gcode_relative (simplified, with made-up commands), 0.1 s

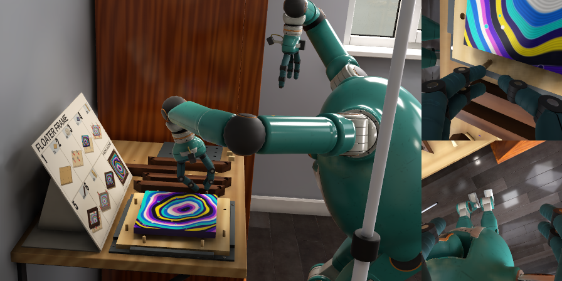R 281 -177 283, 0 0 -100, -17 -99 0, 113, tips 0 -65 145, 12 64 147, -12 65 146. L 455 240 59, -31 -11 -94, 88 34 -33, 14, tips 0 16 145, 12 -15 147, -12 -14 146. Base. Camera 123 1587 736, 21 -91 -36, -97 -24 5

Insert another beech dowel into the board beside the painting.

T1 G91 G1 X0.0 Y0.0 Z0.0 A0.0 B0.0 C0.0 S112.4
T2 G91 G1 X0.5 Y0.2 Z-2.2 A-0.1 B0.2 C-0.2 S14.2
